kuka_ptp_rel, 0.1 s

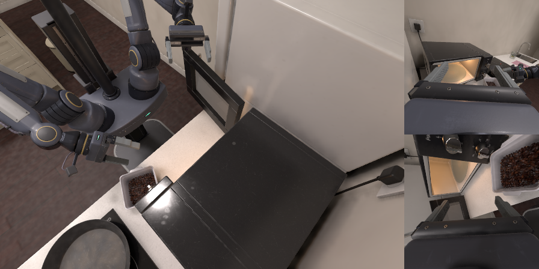R joints 17 -5 15 131 60 26 -21, 419 -132 1100, 61 57 -56, -28 -50 -82, 110. L joints -2 -27 -12 128 74 41 80, 386 192 1274, 79 -60 -7, -60 -80 11, 110. Torso joints 531. Camera 759 -128 1699, -33 32 -89, 71 70 -1

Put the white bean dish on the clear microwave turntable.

R: PTP_REL {A1 -2.23, A2 1.20, A3 1.31, A4 0.98, A5 3.61, A6 -7.22, A7 -4.15}
